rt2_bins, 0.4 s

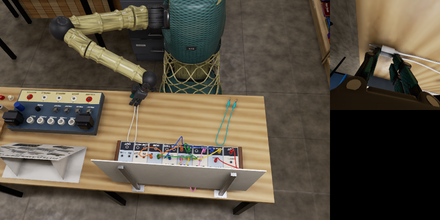R 512 -311 873, 3 -48 -88, 100 5 0, 36. Base. Camera 1233 19 2160, -46 -10 -88, -8 99 -7

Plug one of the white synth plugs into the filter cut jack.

0 127 150 128 128 127 128 173 128 128 128
